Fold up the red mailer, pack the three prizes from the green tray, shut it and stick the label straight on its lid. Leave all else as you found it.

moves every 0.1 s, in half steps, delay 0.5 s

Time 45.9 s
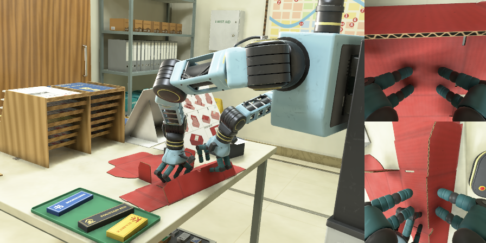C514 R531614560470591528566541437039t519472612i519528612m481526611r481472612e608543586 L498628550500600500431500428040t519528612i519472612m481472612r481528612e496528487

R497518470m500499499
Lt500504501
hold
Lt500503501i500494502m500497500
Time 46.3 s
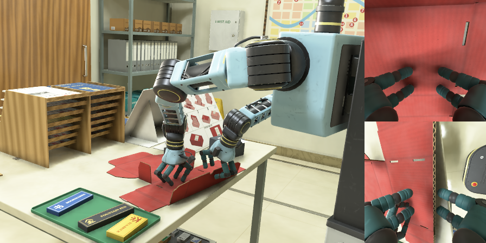C514 R532618547474593526567537435039t519472612i519527612m481528612r481472612e603548581 L498628550500600500431500428040t519528612i519472612m481472612r481528612e496528487

hold
R498502502t500503498i500498498m500497498r500503498 Li500495502m500498500r500500499
R497504505503498503500
R494504507507496506500t500503498i500498498m500497498r500503498 L497502497500498502500
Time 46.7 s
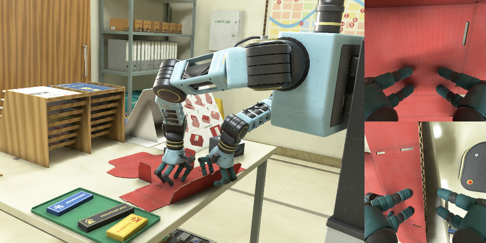C514 R532620543475594524567534435038t519472612i519527612m481527612r481472612e601549579 L498628550500600500431500428040t519528612i519472612m481472612r481528612e496528487

R494506509508494508500t500503499i500498498m500497499r500503499 L486470499500496502500
R494504509508494510500t500503499i500497498m500497499r500503499 L479436493500494502500r500501501
R496504507508494510500t500505499i500497499m500496499r500503499 L475404482502492500500t500501500i500498501m500499500
R499504504506496508500t500505500i500495500m500495500r500506500 L481394459t500499499i500502499m500500499e450416450
Rt500505500i500495500m500495500r500505500 L486398435i500503498
Rt500505500i500495500m500495500r500505500 L493414414t500511511i500488514m500486516r500514516
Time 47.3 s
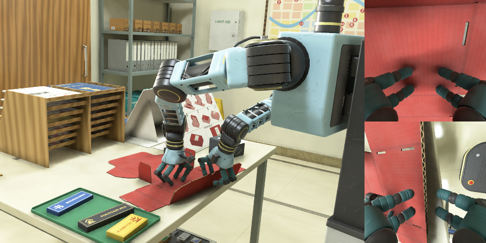C514 R532620544474593525567536436034t519475610i519526611m481525610r481475610e601549579 L498628550501600500431500428040t519528612i519472612m481472612r481527611e496528487

Rt500505500i500495500m500495500r500505500 L501436398t500518518i500480518m500479520r500521519
Rt500505500i500495500m500495500r500505500 L510458383t500515515i500482515e457466400
Rt500505500i500495500m500495500r500505500 L516476375e463484393
Rt500505500i500495500m500495500r500505500 L522488368t500504503e468506382
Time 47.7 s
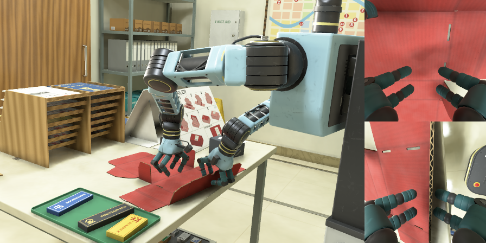C514 R530621546468590528568543440024t519481609i519521609m481520609r481480609e602549579 L494613546500600501434500425042t519528613i519470614m481472612r481528612e488515480

Rt500505500i500495500m500495500r500505500 L525494366t500503501m500499500e475514375
Rt500505500i500495500m500495500r500505500 L525494364e485524369
Rt500505500i500495500m500495500r500505500 L525496366e495524368
Rt500502500i500495500m500499500r500505500 L522496388e503522388
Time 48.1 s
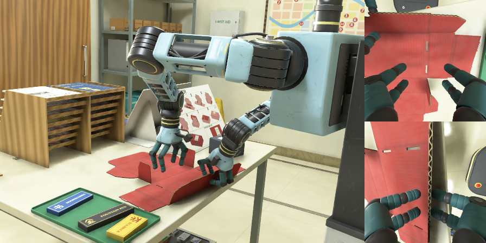C514 R530621546468590529567543440012t519487609i519516609m481515609r481485609e602550579 L494603530500600501434501425076t519545629i519453630m481453630r481547630e480507463

Rt500502498i500496497m500496496r500503497 L514498429e505516431
Rt500507493i500490490m500488490r500509491
Rt500511489i500484483m500483483r500515484
Rt500511490i500483484m500483484r500516485
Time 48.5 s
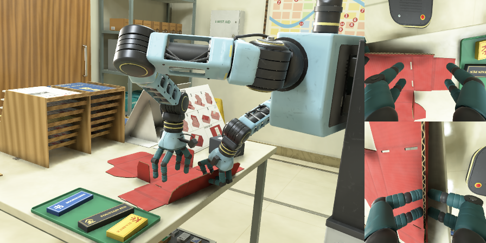C514 R530621546468590529567543440002t519492609i519511609m481510610r481490609e602550579 L497602511500600501434501425081t519548631i519451631m481452631r481549631e477509447

Ri500484486m500484486r500515487
Ri500485487
hold
R504498499 L505498497
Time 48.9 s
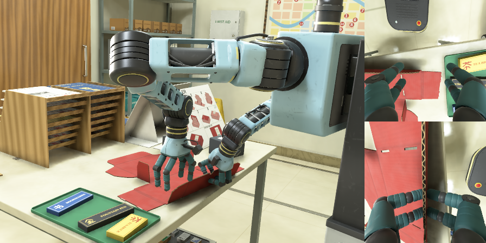C514 R530621545468590529567543440000t519494608i519508608m481508608r481494608e602549579 L499602497500600501434501425081t519549631i519451631m481452631r481549631e477511432

hold
R504498499 L505500497
hold
hold
hold
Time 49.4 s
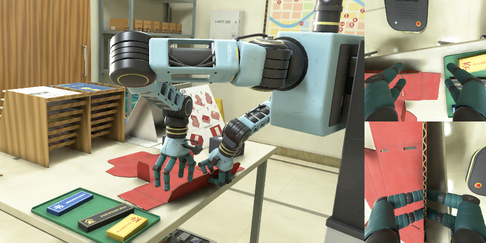C514 R530621546468590529567543440000t519495607i519507607m481507607r481494607e602549579 L500602497500600500434500425081t519549631i519451631m481452631r481549631e477511432

R502504500493502494500
R502506502487504487500 L502504500
R499506504479506477500 L500528500
R496504507474504471500 L498558500500502500500e498530516
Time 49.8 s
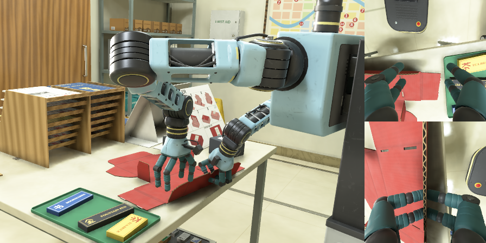C514 R530621545468590529567543440000t519495607i519507607m481507608r481494607e602549579 L500602496500600500434500425081t519549631i519451631m481452631r481549631e477512432

R494502509470502469500 L497580497500504500500e500546518
R492502508470500469500 L494584501500504500500e501552521
R495502505479500477500i500485486r500513489 L481560512e501536523
L466528525500502502500e499512524
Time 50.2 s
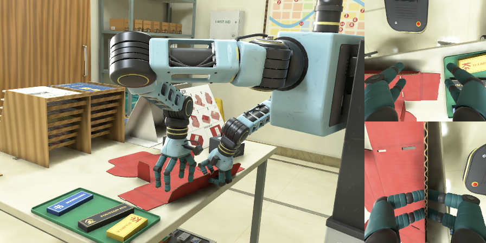C514 R531622546474594524569535437000t519495607i519507607m481507608r481495607e601549579 L500603496500600500434500425081t519549631i519451631m481452631r481549631e477512432

L456504539
R502504500 L456494547
L462492557
L470492561
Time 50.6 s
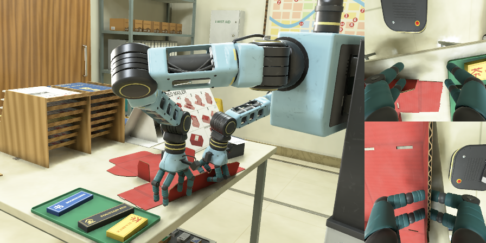C514 R530622546490599509573513432000t519495607i519507607m481507608r481495607e599547579 L498616497501600500432500426081t519549631i519451631m481452631r481549631e477519436

L479492567
L484496568
L494498570
L503500568
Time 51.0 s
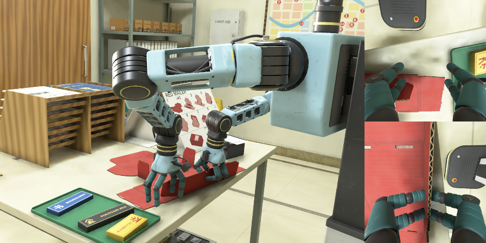C514 R529622546492599507573510432000t519495607i519507607m481507608r481494607e598547579 L491616504500600500432500427081t519549631i519451631m481451631r481549631e477519441

L514498563
L526498555e512506554
L542498540e511502543
L553500527e509502533
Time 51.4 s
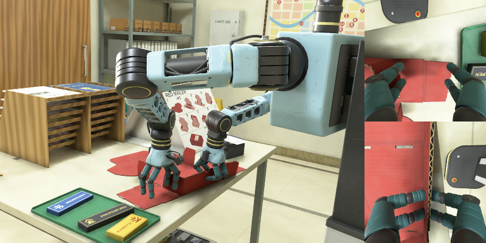C514 R529622546493599507573510432000t519495607i519507607m481507608r481495607e598547579 L488616515500600499432500427081t519549631i519451631m481452631r481549631e478521450

L557502511e507502524
Rt500509493i500484485 L551500501i500498499
L523478499i500497499
L493450503t500495499i500504497m500505498r500495500
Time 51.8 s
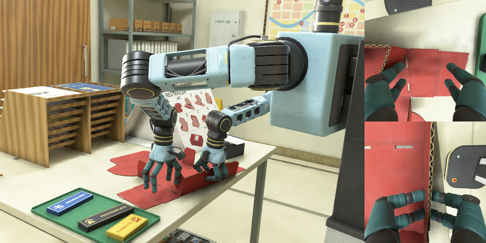C514 R530622546492599507573510432000t519495607i519508607m481507608r481495607e598547579 L491615524500600499432500427080t519549631i519452631m481452631r481549631e479522459

L474418506i500505497
L470402505500500498500t500493494i500510489m500509490r500492492
R502498500 L468426495503502497500t500484483i500516483m500516483r500486484
R504492499 L463462483506502493500t500485483i500514485m500515484r500485483
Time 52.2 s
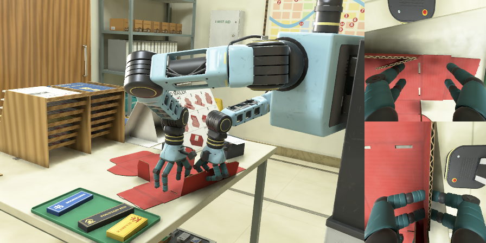C514 R530622546492599507573510432000t519495607i519507607m481507608r481495607e598547579 L498616526500600500432500427079t519549631i519453631m481452631r481549631e480522462

R507490495500500500500 L455494473508502492500t500492492i500505497m500506496r500491494
R512492491500502500500 L452506468510502490500t500495498i500511495m500511495r500488495e492500445
R515496487500504500500 L453510465510502490500t500499499i500502499m500502499r500499499
R518500486500506500500 L455510465510502490500t500493496i500512494m500511494r500490495
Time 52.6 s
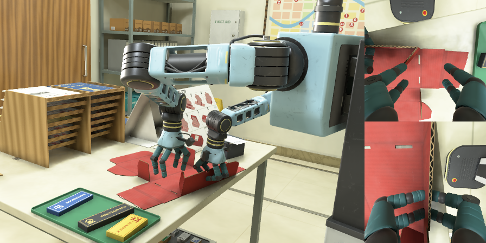C514 R530622546492599507572510432000t519495607i519507607m481507608r481495607e598547579 L495603527500600501432500427065t519541627i519460625m481460626r481542628e479517459

R512506491 L455514465510502492500t500500497i500498498m500498497r500501496
R507512495i500484484m500484485r500513490 L455522465508502494500t500498498i500504497m500504497r500496497
L455542463503502497500t500503500i500495500m500495500r500504499
L456564461498502502500i500496500
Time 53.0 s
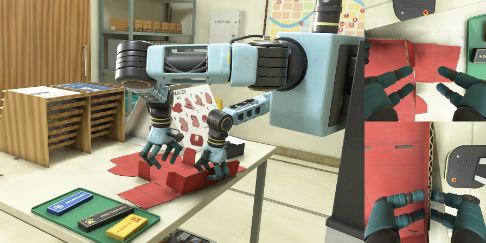C514 R531621545492599507572510431000t519495607i519507607m481507608r481495607e599547579 L486601522506600506431508428036t519527615i519475614m481475614r481526616e477515449

L456588459492500508500
L458598460489500512500e505536524
L472576469491500510500e503524521
L486542482
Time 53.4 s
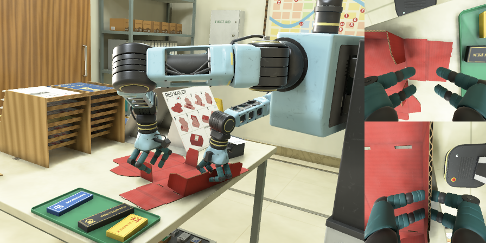C514 R532622544493599507571511430000t519495607i519507607m481507608r481495607e599548579 L480604517510599510431514429032t519525612i519477611m481477611r481524612e477517442

hold
hold
hold
hold
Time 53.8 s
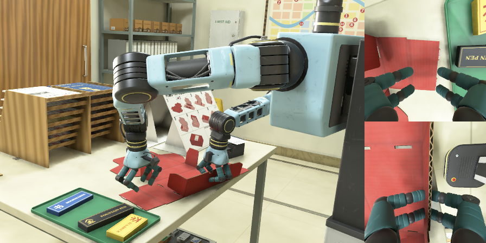C514 R532622544492599507571511430000t519495607i519507607m481507608r481495607e599548579 L472620510507600506430509429038t519527612i519473612m481473612r481527612e478523443

hold
hold
L502498502
Rm500484484r500513491
hold
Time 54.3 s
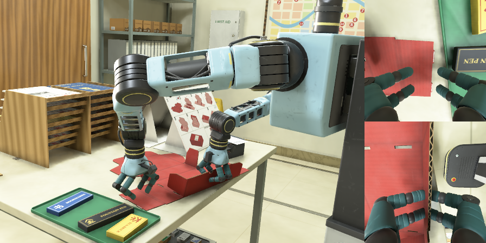C514 R532622544492599507571511430000t519495607i519507607m481507608r481495607e599548579 L471621509505600505430507429038t519527612i519473612m481473612r481528612e478523443

hold
R502508498
R502512498
hold
L502500500
hold
R502510500
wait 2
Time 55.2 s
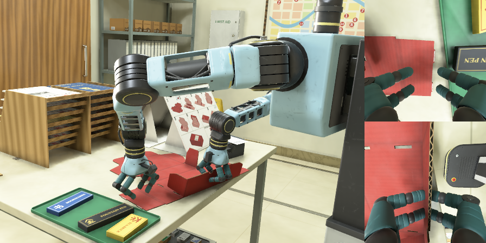C514 R532622544492599507571511430000t519495606i519507607m481507608r481495607e599548579 L471621509505600505430507429038t519527612i519473612m481473612r481528612e478523444

L499510504
L496522507
L496534507500502500500
L501538506
Rt500509494r500512492 L506528508
L513514513
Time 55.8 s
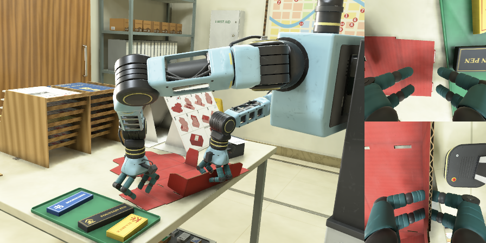C514 R532622544492599507571511430000t519495606i519507607m481507608r481495606e599548579 L471621509505600505430507429038t519527612i519473612m481473612r481528612e478524444

L515496514
L513486513502500498500
L510478510505500497500
L508474508506500493500
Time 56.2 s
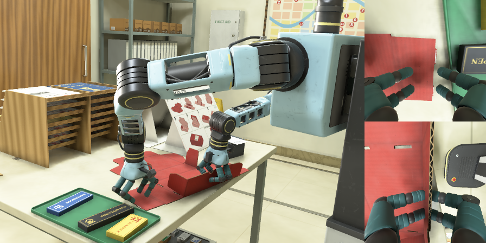C514 R532622544492599507571511430000t519495606i519507607m481507607r481495606e599548579 L470626510505600505429507430038t519527612i519473612m481473612r481528612e478526447

L508472508508500494500r500499499
L510470509i500501500m500501500r500499500
L514466511t500497499i500504499m500504499r500495499
L517462516500500500500t500495498i500507497m500507497r500492497
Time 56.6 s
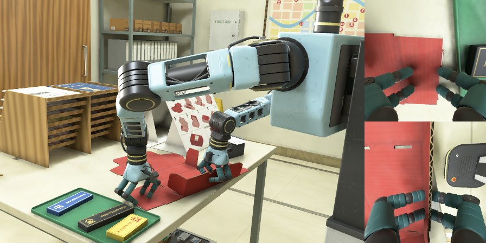C514 R532622544492599507571511430000t519495606i519507607m481507607r481495606e599548579 L472627512505600505429508430039t519528612i519473612m481473612r481528612e478527448

L522460521498500502500t500494497i500507497m500507497r500490496
L525462524495500503500t500495498i500503498m500503498r500493497
Rt500509495i500484483m500484484r500512493 L531466528495500505500t500497499i500499500m500499500r500495498e499478524
L534472530495500505500t500498500i500498501r500497499
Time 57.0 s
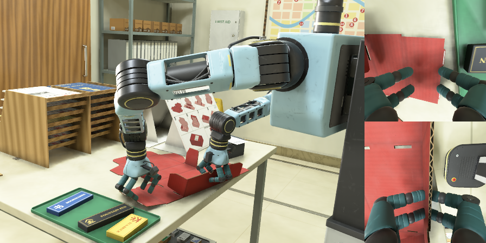C514 R532622544492599508571511430000t519495606i519507607m481507607r481495606e600548579 L473622513508599509430512430040t519529613i519473612m481473612r481529613e478525445

L536478533t500499500i500497501m500497501r500498500
L532482530i500498501m500498501r500499500
L508494508503500497500t500499500i500501500m500501500
L484506482506500491500t500501501i500500499m500500499r500501501
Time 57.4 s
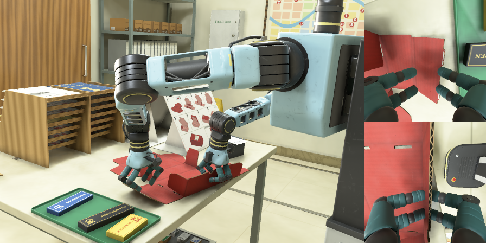C514 R532622544492599508571511430000t519495606i519507607m481507607r481495606e600548579 L475616515507599508430510430032t519527612i519479609m481479609r481527612e477523445

L465518463510500490500t500504503i500498499m500498499r500504503
L458524458510500490500t500507506i500492505m500492505r500508506
L465534463508500492500t500509507i500486510m500486510r500510508
L473542473506500493500t500506504r500506504
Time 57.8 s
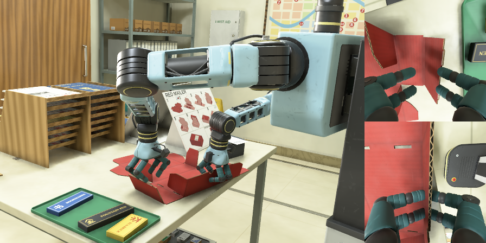C514 R532622544492599507571511430000t519495607i519507607m481507607r481494607e599548579 L480611520504600505429507429034t519527612i519477610m481477610r481527612e477520450

L487552485
L497556495502500498500i500497502
L519542517e505520530
L535520535e504508536
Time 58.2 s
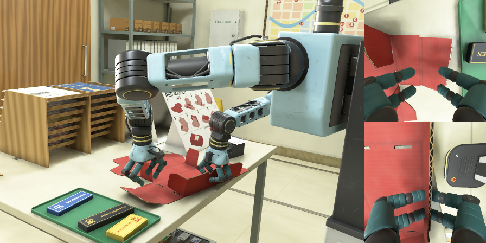C514 R532622544492599508571511430000t519495607i519507607m481507607r481494607e600548579 L475614515510599510430514430043t519532616i519473612m481473612r481532616e477522443

L542488540e500490529
L537462535
L531442528
L525430524
